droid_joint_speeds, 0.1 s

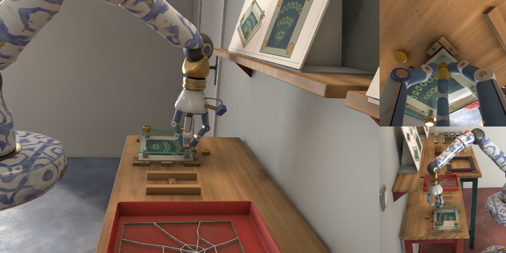R joints 22 42 43 92 -28 60 -168, 549 72 58, -5 5 -100, -96 -29 3, 18, tips 0 -16 146, 15 9 146, -16 10 146. Torso joints 497. Base. Camera 462 -717 342, 11 95 -29, 99 -10 6

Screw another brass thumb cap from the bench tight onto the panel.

[0.01, 0.02, 0.02, 0.01, -0.03, -0.02, 0.10, 0.98, 0.000, 0.000, 0.000, 0.000, 0.000, 0.000, 0.000, 0.000, 0.000, 0.000, 0.000, 0.000, 0.00]
